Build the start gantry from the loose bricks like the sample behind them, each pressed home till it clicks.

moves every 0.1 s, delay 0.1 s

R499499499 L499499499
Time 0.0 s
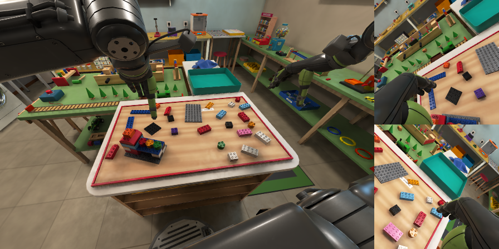C545 R587556345499600501470499596096t515488623i521606624m504606625r487607622l472604602e627558277 L475553329500600500530500405096t515512623i521394624m504394625r487393622l472396602e411515278 E482545

B501497496
B503491486
B506481473
B508472460
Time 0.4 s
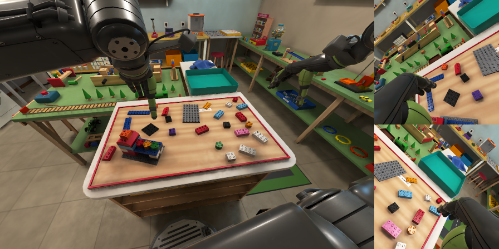C545 R587555345500600501470499596096t515488623i521606624m504606625r487607622l472604602e627558278 L476553329500600500530500405096t515512623i521394624m504394625r487393622l472396602e411515278 E482545

B510463448
B512456438
B513452431
B513449427
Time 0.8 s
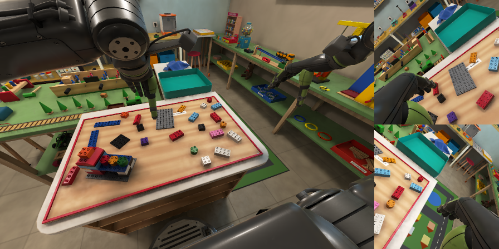C545 R587556345500600501471499596096t515488623i521606624m504606625r487607622l472604602e624558278 L476553329500600500530500405096t515512623i521394624m504394625r487393622l472396602e408514274 E482545

B513448425
B513448427
B513451430
B512455436
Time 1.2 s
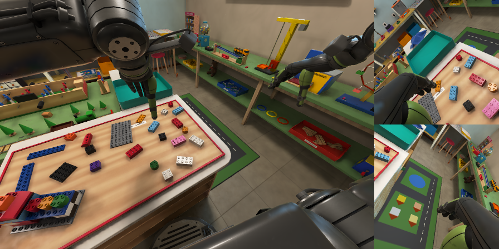C545 R587556345499600501471499596096t515488623i521606624m504606625r487607622l472604602e623559278 L476553328500600500530500405096t515512623i521394624m504394625r487393622l472396602e407514274 E482545

B510461444
B508468454
B507478467
B504487480
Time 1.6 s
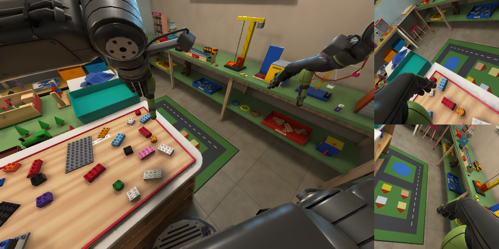C545 R586556345499600501470499596096t515488623i521606624m504606625r487607622l472604602e624558277 L475553328500600499530500405096t515512623i521394624m504394625r487393622l472396602e408514275 E482545

hold
hold
R499498498
hold
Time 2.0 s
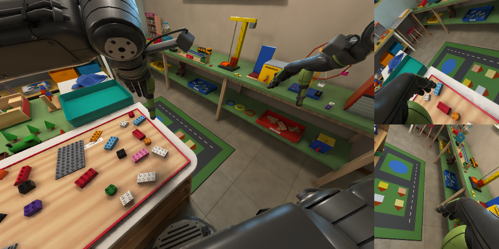C545 R586555345500600501470499596096t515488623i521606624m504606625r487607622l472604602e627558277 L475553328500600500530500405096t515512623i521394624m504394625r487393622l472396602e410515278 E482545

hold
hold
hold
hold
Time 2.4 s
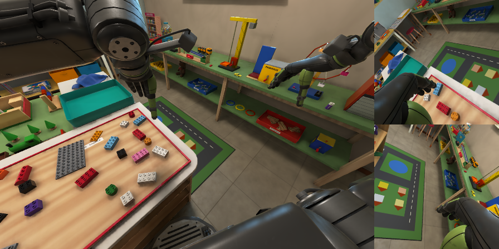C545 R587556345499600501471499596096t515488623i521606624m504606625r487607622l472604602e627558276 L476553329500600500530500405096t515512623i521394624m504394625r487393622l472396602e411515278 E482545

hold
E510500
R500499499 E534500
E566500
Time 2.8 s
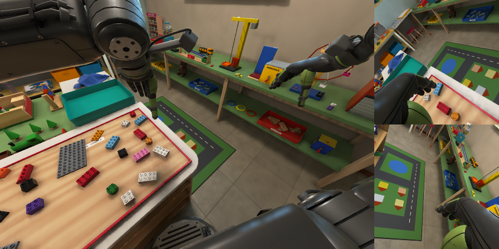C545 R589556343500600501472499596096t515488623i521606624m504606625r487607622l472604602e628558274 L477553329500600500528500404096t515512623i521394624m504394625r487393622l472396602e412515280 E483545

E599500
E625500
L499499499 E640500
E642500
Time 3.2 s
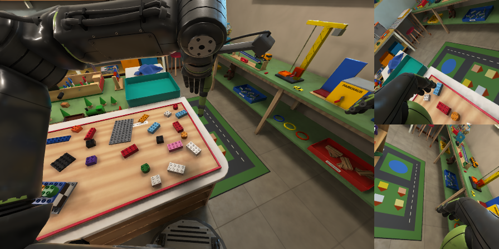C545 R628556297500600501514499599096t515488623i521606624m504606625r487607622l472604602e635558218 L520553330500600500486500401096t515512623i521394624m504394625r487393622l472396602e440515313 E507545

E632500
E609500
E576500
hold
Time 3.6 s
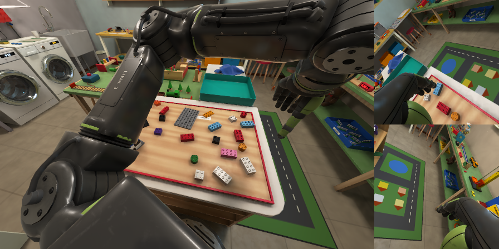C545 R644556222500600501564499577096t515488623i521606624m504606625r487607622l472604602e609558151 L570553306500600500437500423096t515512623i521394624m504394625r487393622l472396602e492515333 E539545

hold
hold
hold
hold
hold
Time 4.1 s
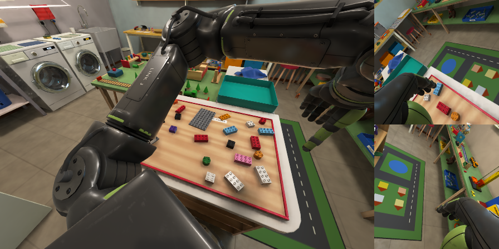C545 R643556208500600501571499570096t515488623i521606624m504606625r487607622l472604602e601558141 L577553299500600500429500429096t515512623i521394624m504394625r487393622l472396602e502515333 E544545

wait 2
Li501500500r500507501l500501501
Li502500500m501500500r500533498l502518507
Lm502500500r502561474l505549500
Li502500500r502555453l507562474
Lr504531452l505543454
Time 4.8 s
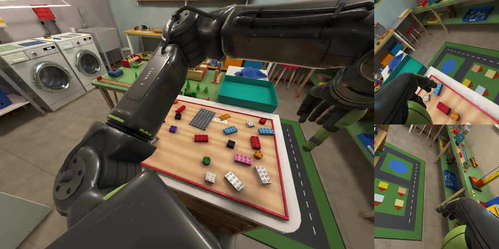C545 R643556208500600501571499570096t515488623i521606624m504606625r487607622l472604602e601558141 L577553299500600500429500429096t515512623i523394624m505394625r486444609l473432608e502515333 E544545

Lr502506471l503515461
Lr500501488l501500480
Lr500500495l501500493
L497501500500502500500t500490501i500514501m500511500
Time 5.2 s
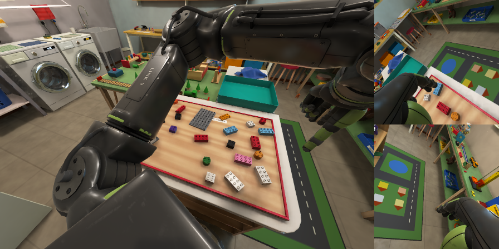C545 R643556208500600501571499570096t515488623i521606624m504606625r487607622l472604602e601558141 L577553299500600500429500429096t515512623i524395624m506394625r490460568l478461562e502515333 E544545

L494503500500507500500t500488501i500515501m500512500
L489507500500515500500t500487501i500513500m500512500
L482513500500524500500t500488500i500511500m500512500
L476519500500532500500t500487500i500511500m500512500
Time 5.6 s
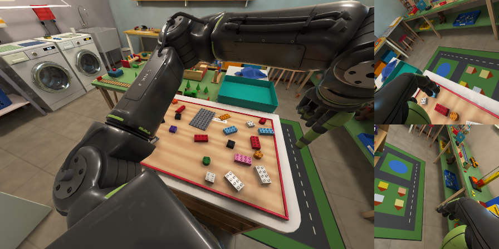C545 R643556208500600501571499570096t515488623i521606624m504606625r487607622l472604602e600558141 L574556299499600500419500442075t515499624i524411625m506407625r490460567l479461560e499517336 E544545

L472521499499537500500t500489500i500505500m500512500
L471522499499540500500t500496500i500504500m500505500e460532523
L471522499500540500500t500497500m500504500e461533519
L471522499500540500500t500494500i500505500r500499499l500500499e465534514
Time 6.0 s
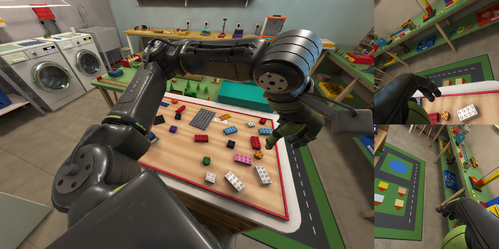C545 R643556208500600501571499570096t515488623i521606624m504606625r487607622l472604602e601559140 L562566298500600500400500493054t515488624i524419626m506419625r490460567l479461560e485530347 E544545

L471523499499540500500t500498500i500501500
L472523499499541500500
L471523499500541500500
L472522499500540500500
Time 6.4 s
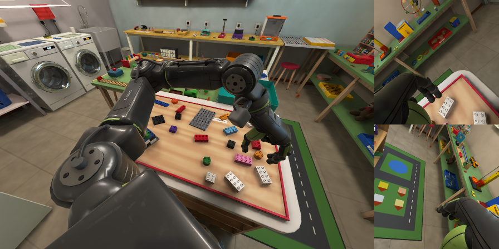C545 R643556208500600501571499570096t515488623i521606624m504606625r487607622l472604602e601559140 L550576298500600500414500551050t515485624i524421626m506421625r490459566l479461559e471544352 E544545

L472523500500540500500
L472524500500541500500
L472524500500541500500e501517499
L473525499500540500500e504514499
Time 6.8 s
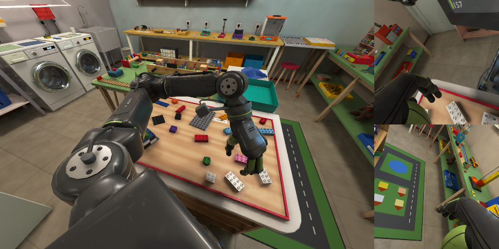C545 R643556207500600501571499570096t515488623i521606624m504606625r487607622l472604602e601559140 L538586297500600500458500591050t515486624i524421626m506421625r490459566l479461559e467555352 E544545

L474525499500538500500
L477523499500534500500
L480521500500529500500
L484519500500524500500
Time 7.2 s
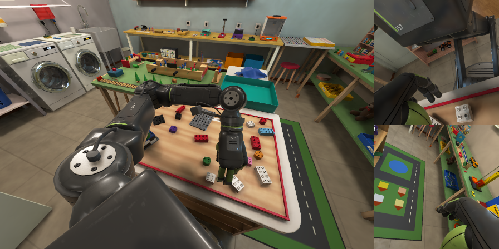C545 R643556207500600501571499570096t515488623i521606624m504606625r487607622l472604602e601559140 L528597297500600499510501599050t515486624i524421626m506421625r490459566l479461559e468562352 E544545

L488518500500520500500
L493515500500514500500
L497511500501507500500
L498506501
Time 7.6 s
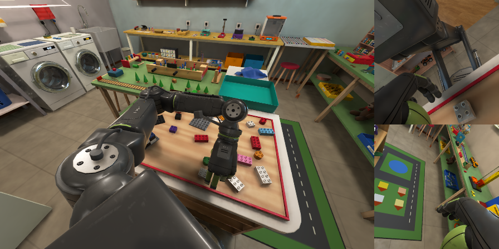C545 R643556207500600501571499570096t515488623i521606624m504606625r487607622l472604602e601559140 L524604297500600499536501593050t515486624i524421626m506421625r490459566l479461559e471567351 E544545

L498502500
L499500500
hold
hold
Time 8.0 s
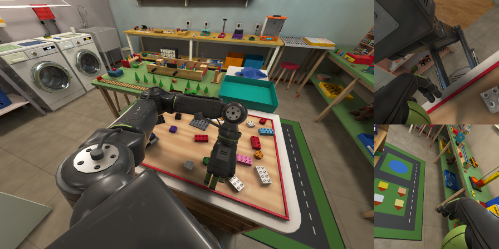C545 R643556208500600501571499570096t515488623i521606624m504606625r487607622l472604602e601559140 L524605297500600500536500593050t515486624i524421626m506421625r490459566l479461559e471567351 E544545

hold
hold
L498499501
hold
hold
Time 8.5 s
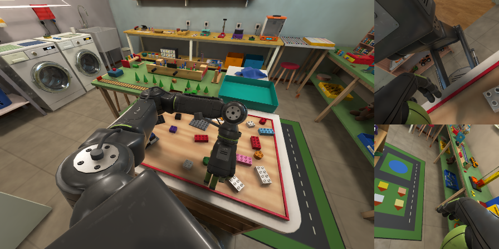C545 R643556208500600501571499570096t515488623i521606624m504606625r487607622l472604602e601559141 L524605297500600500536500593050t515486624i524421626m506421625r490459566l479461559e471567351 E544545

hold
L493498504500501500500
L486496509500503500500e486494502
L475493516499505500500e474491502
L467491521499506500500
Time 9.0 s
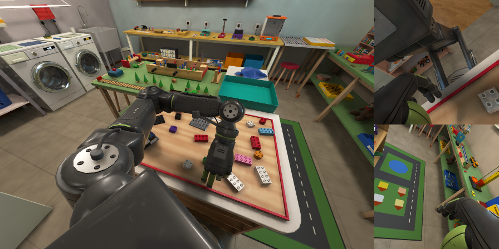C545 R643556208500600501571499570096t515488623i521606624m504606625r487607622l472604602e601559141 L521604299500600500538500592050t515486624i524421626m506421625r490459566l479461559e468566351 E544545

L465492522500506500500
L468496520500505500500
L476501516500504500500
L483506511500504501500
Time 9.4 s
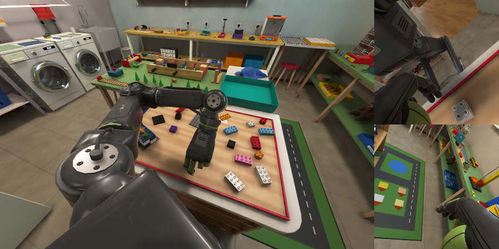C545 R643555207500600501571499570096t515488623i521606624m504606625r487607622l472604602e601558140 L508601307500600499545500589050t515486624i524421626m506421625r490459566l479461559e453563350 E544545

L491508506
L496507502
L499504501
hold
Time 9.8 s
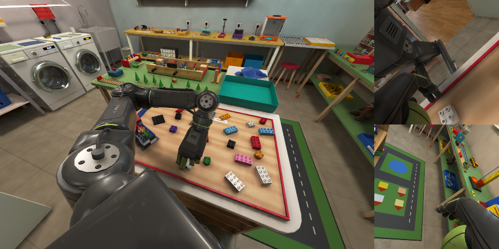C545 R643556207500600501571499570096t515488623i521606624m504606625r487607622l472604602e601558140 L503604310499600499549501587050t515486624i524421626m506421625r490459566l479461559e448563349 E544545

L500500500
hold
hold
hold
L500509500501500499500t500495500i500505500m500505500
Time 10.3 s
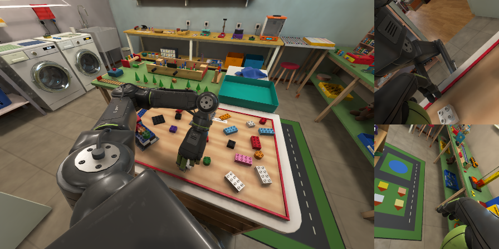C545 R643556207500600501571499570096t515488623i521606624m504606625r487607622l472604602e601558140 L503605310499600499549501587050t515486624i524421626m506421625r490459566l479461559e448563349 E544545

L500518500
L500517500i500505500m500505500
L500510500t500496500i500506500m501505500
L499504500t500496500i500506500m501505500
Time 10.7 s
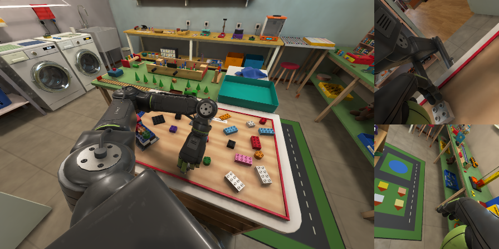C545 R643556207500600501571499570096t515488623i521606624m504606625r487607622l472604602e601558140 L503611310500600500549500587040t515481624i524426626m506426625r490459566l479461559e448566349 E544545

L499501500t500496500i500506500m500505500
Lt500496500i500506500m500505500
Lt500496500i500506500m500505500
Lt499500500i500501500m500505500
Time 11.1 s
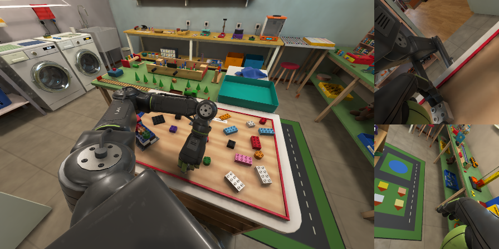C545 R643556207500600501571499570096t515488623i521606624m504606625r487607622l472604602e601558141 L503612310500600500549500587030t515477625i524433626m506432626r490459566l479461559e448566349 E544545

Lt500494499i499503499m500502499
Lt501483496i499508497m499506497r500500498l500499498
Lt503472492i498513496m499511495r500500497l501500497
Lt503471490i498514495m499513494l501500497
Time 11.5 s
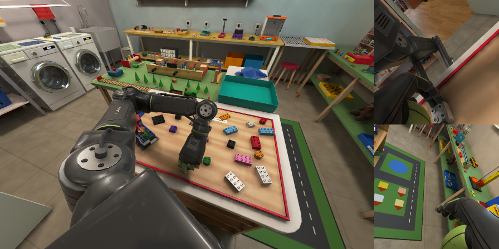C545 R643556207500600501571499570096t515488623i521606624m504606625r487607622l472604602e601558140 L503612310500600500549500587027t515476624i524435625m506434625r490459565l479461558e448566349 E544545

Lt503471490i498515495m500513495r500500497l501499498
L500498500500499500500r500500497l501500498
L500492502500498500500l500500498
L501484506500494500500r500500497l500500498
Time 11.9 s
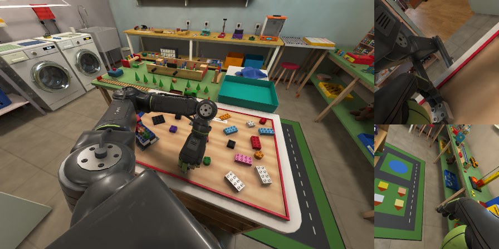C545 R643556207500600501571499570096t515488623i521606624m504606625r487607622l472604602e601558140 L503611310500600500548500588026t515475624i524435625m507434625r490460561l479460555e448566349 E544545

L505480521500482500500e488487498
L511481537500469500500r500499497l500499498e480486496
L514485547500461500500e480488495
L515489552500458500500e483491495
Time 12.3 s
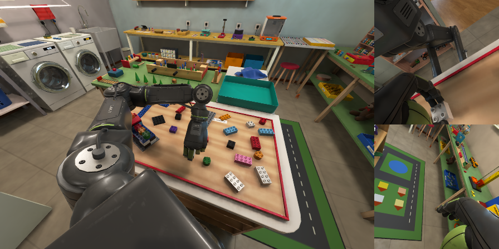C545 R643556208500600501571499570096t515488623i521606624m504606625r487607622l472604602e601559141 L507604321500600500516500599026t515475624i524435625m507434625r490459558l479460553e443562348 E544545

L516493553501457500500r499499499l500499499
L516495553501457501500
L516498550501459501500
L515499547501462500500r500499499l500499499
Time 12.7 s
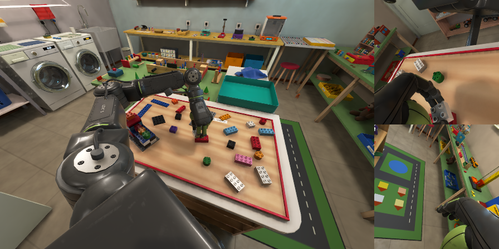C545 R643556207500600501571499570096t515488623i521606624m504606625r487607622l472604602e601559140 L514601344498600500454499589026t515475624i524435625m507434625r490458557l478459552e437559346 E544545

L513502541501467500500
L511505535501471500500
L508510526501478500500
L506513518501484500500
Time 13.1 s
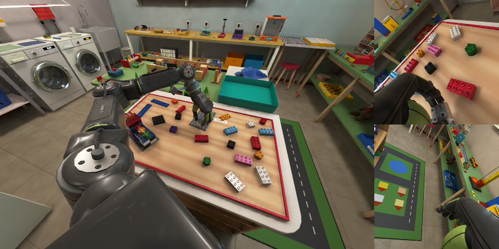C545 R643556207500600501571499570096t515488623i521606624m504606625r487607622l472604602e601559140 L519602361498600499418498558026t515475624i524435625m507434625r490457556l478458551e437559346 E544545

L503512509501491500500
L501509502
L500505500500499500500
hold
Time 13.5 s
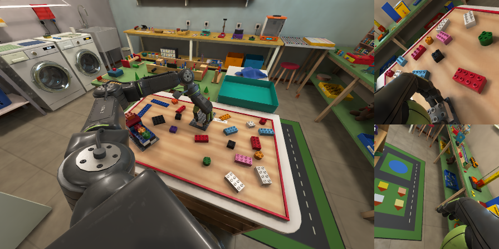C545 R643556207500600501571499570096t515488623i521606624m504606625r487607622l472604602e601559140 L521607364497600500412498548026t515475624i524435625m507434625r490457556l478458551e436561346 E544545

hold
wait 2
L500502498501500499500
L501504497501499498500
L500504498
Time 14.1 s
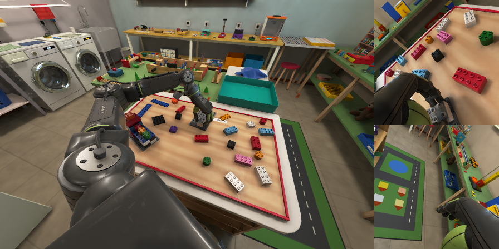C545 R643556207500600501571499570096t515488623i521606624m504606625r487607622l472604602e601559140 L521608364498600500412498548026t515475624i524435625m507434625r490457556l478458551e436561346 E544545

L500503500e499497500
L500505500
L499506500
L499505500
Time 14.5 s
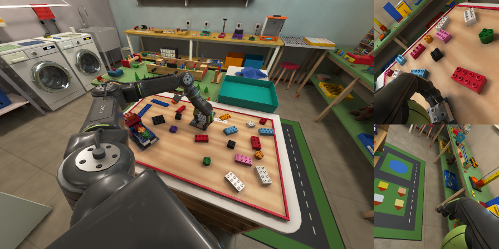C545 R643556207500600501571499570096t515488623i521606624m504606625r487607622l472604602e601559140 L521610364499600500412499547026t515475624i524435625m507434625r490457556l478458551e436560345 E544545

hold
hold
L498510500t505468488i497517495m499516494
L497516499500501501500t505465486i497519494m498517493r500499500
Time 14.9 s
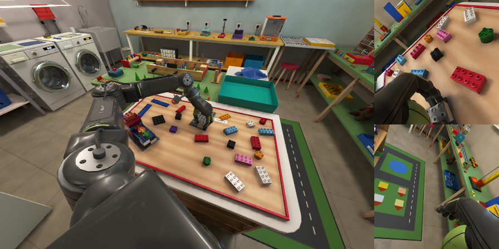C545 R643556208500600501571499570096t515488623i521606624m504606625r487607622l472604602e601559141 L521610364500600501412499547026t515475624i524435625m507434625r490457556l478458551e435560346 E544545

L496517499499501502500t505464486
L496521499t504464486m499517493
L496521499499500503500
L496521500
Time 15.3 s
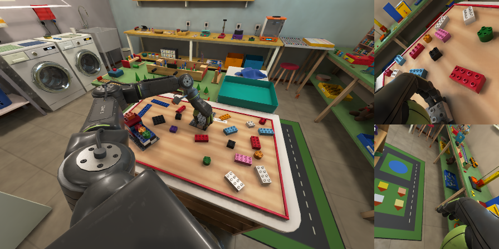C545 R643556208500600501571499570096t515488623i521606624m504606625r487607622l472604602e601559141 L521611365500600501412500547025t514475624i523436625m505435624r490457556l478458551e436561346 E544545

hold
hold
L497509500499501501500t503472491i498514496m499512496
L499499501t501490498i499505499m500504499
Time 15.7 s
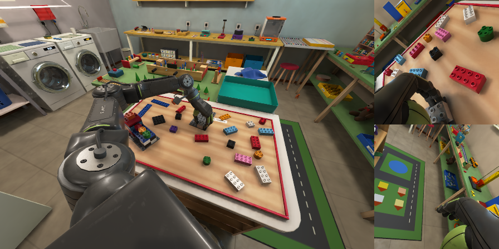C545 R643556208501600501571499570096t515488623i521606624m504606625r487607622l472604602e601559142 L521611365500600501412499547025t514475624i523436625m506435624r490457556l478458551e436561346 E544545

L499498501500500500500t500501500i500499500m500499500
L499497501t500503500i500497500m500498500
L499491499500500500500t500505500i500495500m500496500
L503482498t500511500i500486500m500487500r500502503l500502503
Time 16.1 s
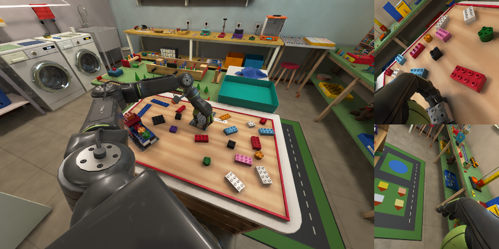C545 R643556207500600501571499570096t515488623i521606624m504606625r487607622l472604602e601559140 L521610364499600501412499547031t514478624i523433626m506432625r490457556l478458551e435560345 E544545

L517475492500498500500t501509500i500488500r500501503l501503505
L533473485500495500500t501505500i500492500m500492500r500502506l500501503
L549479478500493500500t501500500r500501503l501501505e533497512
L558487475500492500500t500499500e540498512
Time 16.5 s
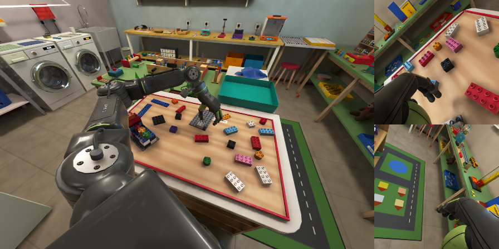C545 R643556207500600501571499570096t515488623i521606624m504606625r487607622l472604602e601559140 L531600359499600501410499543052t515487624i523420626m506420625r490459561l478460555e440559347 E544545

L562494472500492500500r500500502l501501504e547499511
L562497472500492499500e549501508
L559500474500492499500r500500502e550501505
L554502475500493499500r500500502e548501501
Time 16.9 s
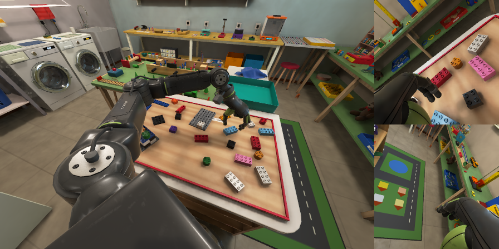C545 R643556207500600501571499570096t515488623i521606624m504606625r487607622l472604602e601559140 L557598347499600500405499532051t515486624i523420626m506420625r490459563l479461559e459559351 E544545

L546504478500494500500r500500502e543502498
L539507482500494499500e537502496
L528512488500495499500r500501501e527504496
L518513492e516504497
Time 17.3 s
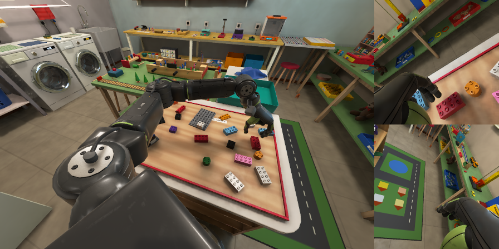C545 R643556207500600501571499570096t515488623i521606624m504606625r487607622l472604602e600559140 L577601338499600500403499523051t515486624i523420626m506420625r490459565l479461559e478560351 E544545

L508512496
L502508499500499499500
hold
L498501500500500500500
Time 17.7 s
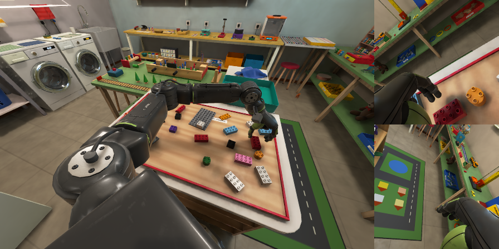C545 R643555208500600501571499570096t515488623i521606624m504606625r487607622l472604602e601558140 L581605337499600500402500521051t515486624i523420626m506420625r490460566l479461559e483561350 E544545

hold
hold
L500508498t500495500i500505500m500505500
L500517498501500499500
L500516499t500495500i500505500m500505500
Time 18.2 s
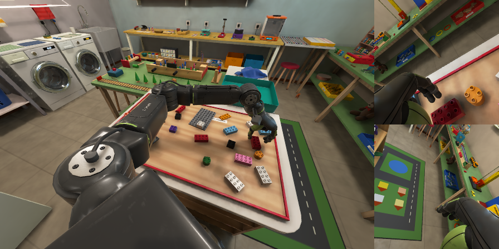C545 R643556208500600501571499570096t515488623i521606624m504606625r487607622l472604602e601558140 L581608336499600500402499521046t515484624i523423626m506423625r490460566l479461559e483562350 E544545

L499509500t500496500i500506500m500505500
Lt500496500i500506500m500505500
Lt500496500i500506500m500505500
Lt500496500i500506500m500505500
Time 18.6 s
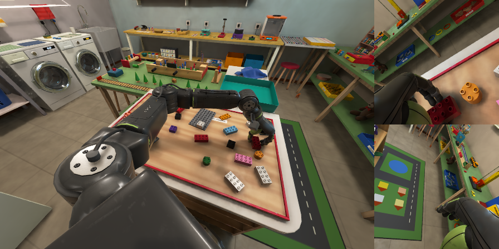C545 R643556208500600501571499570096t515488623i521606624m504606625r487607622l472604602e601558140 L581612336500600501402500521034t515479624i523430626m506429625r490460566l479461559e483564349 E544545

Lt500496500i500506500m500505500
Lt500499500i500507500m500505500
Li500502499m500501500
Lt501488497i499506498m500504498r500499499l500500499
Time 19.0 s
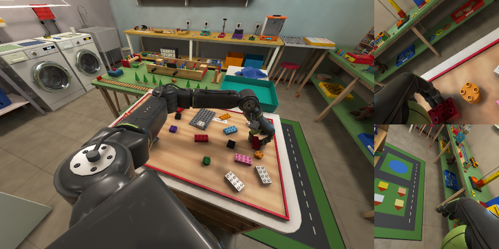C545 R643556208500600501571499570096t515488623i521606624m504606625r487607622l472604602e601558140 L581612336500600501402500521029t515478625i524435626m506434626r490460566l479461559e483564349 E544545

Lt502476493i499510496m500508496r500500497l500500498
Lt503469490i498514495m499512495l501500497
Lt503471491r500500497
L499498500i498515495r500500497l501499497
